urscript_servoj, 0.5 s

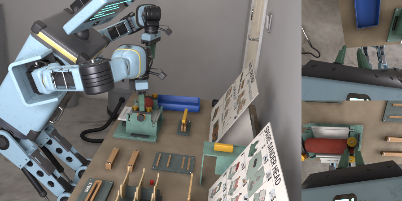R joints 143 38 -97 121 103 -86 66, 432 -132 128, 6 2 -100, 26 -96 0, 17. L joints 140 63 -77 124 -67 108 -132, 389 284 211, 0 0 -100, -30 -95 0, 32. Torso joints 319. Base. Camera 692 -1559 752, -14 91 -38, 98 17 4
servoj([2.4879, 0.6682, -1.6865, 2.1071, 1.7950, -1.4947, 1.1540]) # right
rq_move(216) # right
servoj([2.4521, 1.1011, -1.3507, 2.1678, -1.1642, 1.8879, -2.3003]) # left
rq_move(180) # left
set_torso([0.319])
set_base([0.000, 0.000, 0.0000])

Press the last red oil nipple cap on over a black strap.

servoj([2.5487, 0.8182, -1.6849, 2.1118, 1.7895, -1.5510, 1.2417]) # right
rq_move(188) # right
servoj([2.4535, 1.0986, -1.3505, 2.1671, -1.1632, 1.8887, -2.2982]) # left
